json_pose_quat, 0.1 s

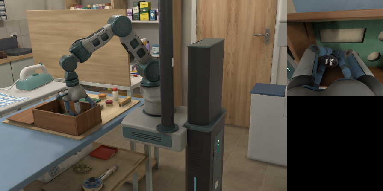R 390 179 52, -6 -7 -100, 70 -72 1, 31, tips 0 -26 157, 11 0 158, 0 24 159, -60 0 158. Base. Camera -558 1188 584, 48 -82 -31, -87 -49 -4
{"arm": {"position": [0.390, 0.179, 0.052], "rotation": [0.020, 0.925, 0.376, -0.040], "gripper": 0.031, "thumb": [0.000, -0.026, 0.157], "index": [0.011, 0.000, 0.158], "middle": [0.000, 0.024, 0.159], "ring": [-0.060, 0.000, 0.158]}, "base": [0.000, 0.000, 0.000]}

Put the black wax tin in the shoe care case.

{"arm": {"position": [0.390, 0.179, 0.048], "rotation": [0.020, 0.925, 0.377, -0.040], "gripper": 0.016, "thumb": [0.000, -0.025, 0.157], "index": [0.005, 0.000, 0.156], "middle": [0.000, 0.018, 0.157], "ring": [-0.052, 0.000, 0.157]}}
